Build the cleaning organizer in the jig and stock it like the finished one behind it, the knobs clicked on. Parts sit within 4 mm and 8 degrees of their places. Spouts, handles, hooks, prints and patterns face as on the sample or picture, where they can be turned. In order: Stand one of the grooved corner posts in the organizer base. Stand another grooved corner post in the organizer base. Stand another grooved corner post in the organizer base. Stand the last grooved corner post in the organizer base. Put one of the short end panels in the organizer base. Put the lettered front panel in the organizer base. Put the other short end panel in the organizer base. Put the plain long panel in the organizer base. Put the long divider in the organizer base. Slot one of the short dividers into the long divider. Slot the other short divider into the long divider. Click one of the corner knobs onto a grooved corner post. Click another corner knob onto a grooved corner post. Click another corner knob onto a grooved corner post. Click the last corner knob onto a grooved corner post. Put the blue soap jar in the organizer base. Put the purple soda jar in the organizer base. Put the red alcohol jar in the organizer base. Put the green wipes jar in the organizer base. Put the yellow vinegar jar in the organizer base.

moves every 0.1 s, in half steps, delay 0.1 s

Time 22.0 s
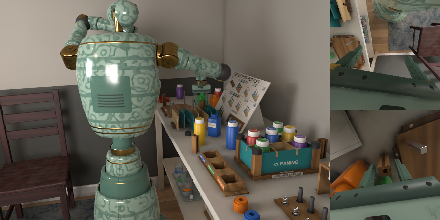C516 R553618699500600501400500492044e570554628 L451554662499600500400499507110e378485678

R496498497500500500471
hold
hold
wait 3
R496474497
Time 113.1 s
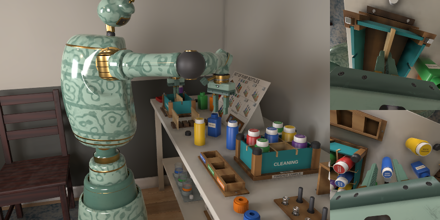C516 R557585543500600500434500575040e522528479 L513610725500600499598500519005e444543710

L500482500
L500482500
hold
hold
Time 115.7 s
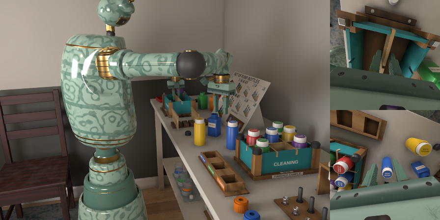C516 R557585543500600500434500575040e522527479 L513614725500600500598500518020e445544709

L498498498
L498482498
L500460498
L504430488
L506416471
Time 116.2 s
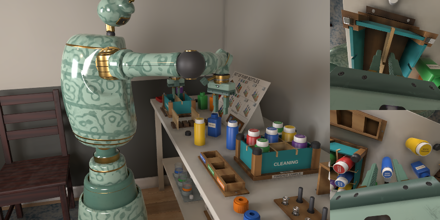C516 R557585543500600500434500575040e522527479 L513610725500600500598500518020e444542710

L518442434
L527482399
L532506379500500502500
L534512376500500502504
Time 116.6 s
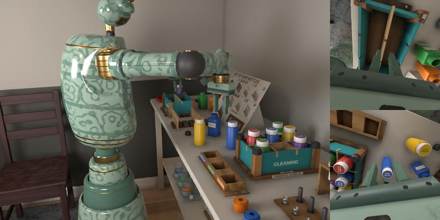C516 R557585543500600500434500575040e522527479 L516598715500600501598499519020e445539710

L532514377
L532516377e557508480
L532514379
L534514380
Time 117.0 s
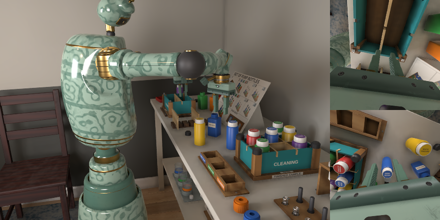C516 R557585543500600500434500575040e522527479 L524601686500600501598500519024e456543706

L532514379
L532514379
L528514391500498500500
L526512407
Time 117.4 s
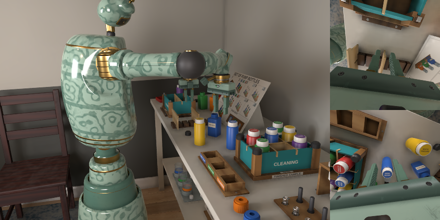C516 R557585543500600500434500575040e522527479 L532603661500600501598500519024e471546698

L518508432
L511504455
L505504479
hold
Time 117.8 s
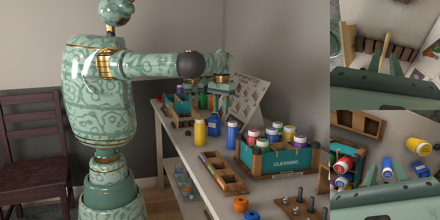C516 R557585543500600500434500575040e522527479 L537605645499600502598500520024e481547690

hold
L498502500
L498506500
L498526500
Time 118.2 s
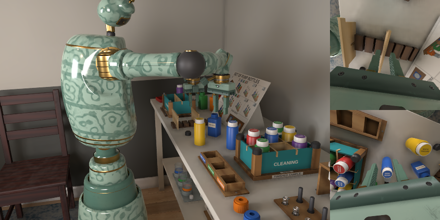C516 R557585543500600500434500575040e522527479 L537605645500600501598500519024e482548690

L498548500498500500500
L498556500
L500550500
L500530500
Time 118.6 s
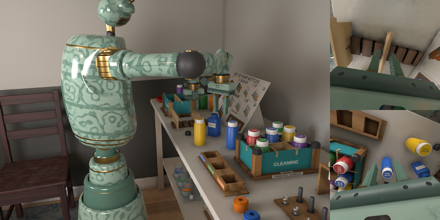C516 R557585543500600500434500575040e522528479 L537614645499600500598500519024e481552689

hold
hold
L498502500500500500476
hold
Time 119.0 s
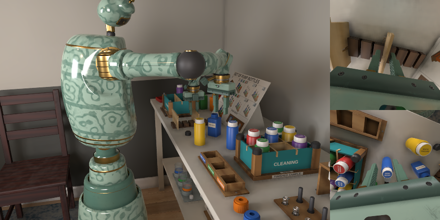C516 R557585543500600500434500575040e522527479 L537616645500600500598500519024e480554688

hold
hold
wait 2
L500482500
L499458504
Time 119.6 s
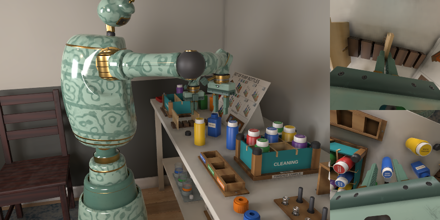C516 R557585543500600500434500575040e522527479 L537617645500600500598500519005e480554688

L494428513500490500500
L486410530500476500500
L472420565500450500500
L460442593500426502500
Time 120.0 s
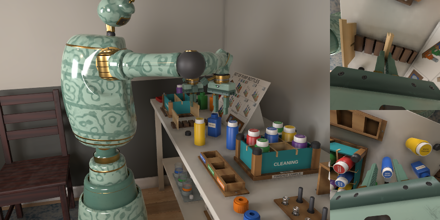C516 R557585542500600500434500575040e522527479 L535603648500600501596500527005e479546692

L454458610500414502500
L453462614500412502500
L453464614500410502500
L453464612502412502500
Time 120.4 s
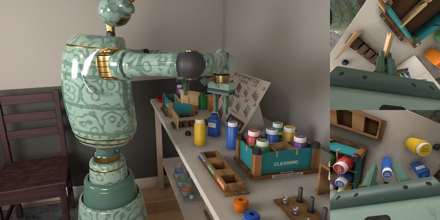C516 R557585543500600500434500575040e522528479 L526592669500600500566500576005e464537704

L454464610502414502500
L456470607500416500500
L462490592500428500500
L470512570502446502500
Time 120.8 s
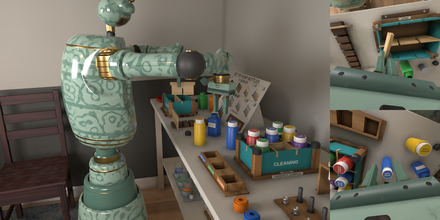C516 R557585543500600500434500575040e522528479 L517584692499600500508500600005e447531710

L482528540502468502500
L494534515500486500500
L499524504
hold
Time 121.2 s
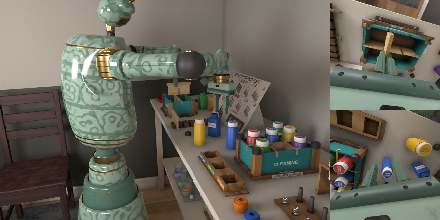C516 R557585543500600500434500575040e522528479 L512588702498600500480499598005e442532711

hold
hold
hold
L500516500
L500530500502502500500
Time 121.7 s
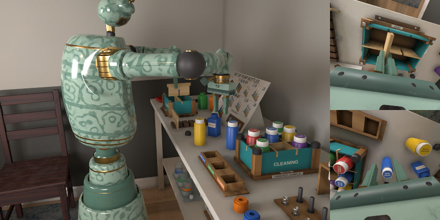C516 R557585543500600500434500575040e522527479 L512589702499600500480500598005e442532711

L500534500
L500528500
hold
L498506500
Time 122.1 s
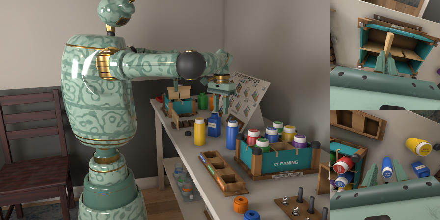C516 R557585543500600500434500575040e522527479 L512595702498600501481499598005e442534711

hold
hold
L498518500500500498500
L498534500
